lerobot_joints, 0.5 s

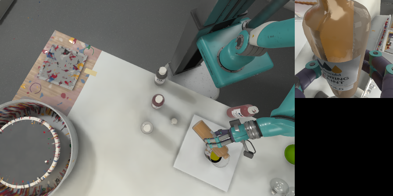R joints 23 15 119 121 -62 -50, 348 -315 1010, -3 -83 -56, 14 -56 82, 40, tips 0 -30 122, 10 23 123, -10 26 123. Torso joints 504. Camera 215 -517 1611, -15 7 -99, 35 94 1
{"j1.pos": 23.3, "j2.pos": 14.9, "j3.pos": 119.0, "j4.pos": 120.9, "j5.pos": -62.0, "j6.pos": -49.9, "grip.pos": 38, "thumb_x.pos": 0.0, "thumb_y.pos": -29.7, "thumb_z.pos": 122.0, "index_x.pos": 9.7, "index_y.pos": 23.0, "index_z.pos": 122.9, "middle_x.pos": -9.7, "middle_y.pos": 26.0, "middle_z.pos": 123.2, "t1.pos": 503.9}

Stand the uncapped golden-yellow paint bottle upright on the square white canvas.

{"j1.pos": 26.2, "j2.pos": 11.4, "j3.pos": 123.9, "j4.pos": 113.2, "j5.pos": -51.2, "j6.pos": -41.9, "grip.pos": 24, "thumb_x.pos": 0.0, "thumb_y.pos": -17.3, "thumb_z.pos": 119.5, "index_x.pos": 9.7, "index_y.pos": 14.6, "index_z.pos": 120.9, "middle_x.pos": -9.7, "middle_y.pos": 14.7, "middle_z.pos": 120.9, "t1.pos": 504.0}
